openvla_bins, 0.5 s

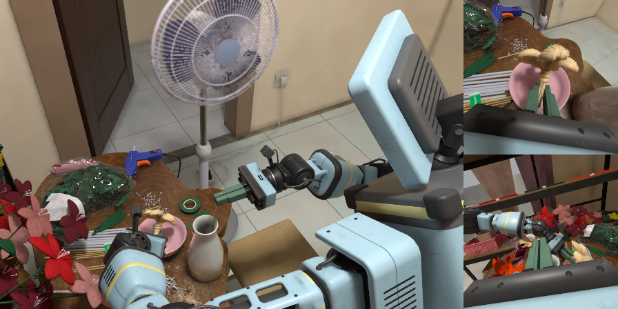R -28 104 987, -91 29 -30, -42 -62 66, 2. L -204 221 1137, 16 1 99, 97 20 -16, 10. Camera 1011, 4 -74 -67

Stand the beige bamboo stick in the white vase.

116 160 150 132 134 122 1 128 138 137 128 128 128 20
